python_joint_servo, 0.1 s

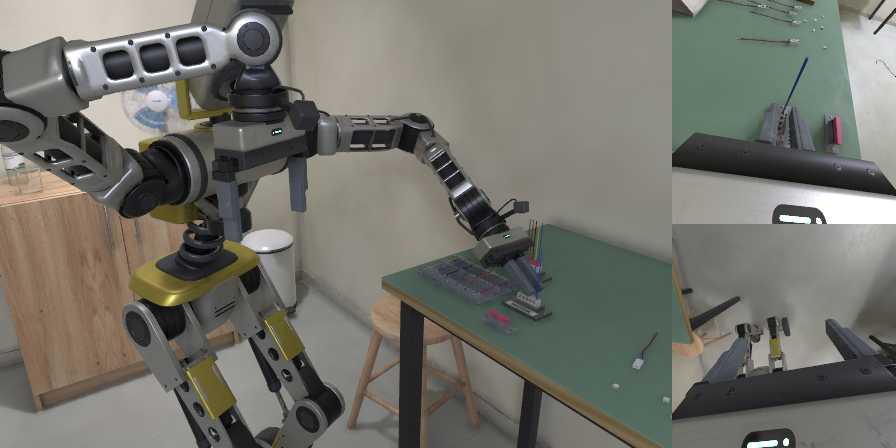R joints 149 49 -124 100 -53 98 -138, 387 -259 314, 0 0 -100, 0 -100 0, 110. L joints 85 59 -107 97 -136 21 -132, 593 244 49, 74 -32 -59, -40 -92 0, 16. Torso joints 325. Base. Camera 820 -722 534, -54 76 -35, 82 57 -3
right.servo_j([2.598, 0.863, -2.168, 1.748, -0.930, 1.715, -2.405])
right.gripper.move(0.110)
left.servo_j([1.478, 1.025, -1.868, 1.693, -2.370, 0.360, -2.302])
left.gripper.move(0.016)
torso.move(0.325)
base.move(0.000, 0.000, 0.000)

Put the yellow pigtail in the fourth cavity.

right.servo_j([2.598, 0.864, -2.168, 1.750, -0.930, 1.715, -2.405])
left.servo_j([1.522, 1.076, -1.885, 1.765, -2.309, 0.411, -2.314])
